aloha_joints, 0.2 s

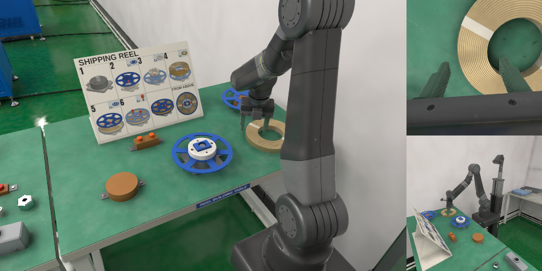R joints 10 28 101 -5 44 27, 478 -153 847, 11 -8 -99, -56 -83 0, 70. Torso joints 347. Base. Camera -178 408 1464, 69 -37 -62, -46 -89 2
[0.176, 0.490, 1.759, -0.080, 0.772, 0.470, 0.63, 0.347, 0.000, 0.000, 0.000]

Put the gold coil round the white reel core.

[0.177, 0.501, 1.755, -0.082, 0.766, 0.471, 0.63, 0.347, 0.000, 0.000, 0.000]
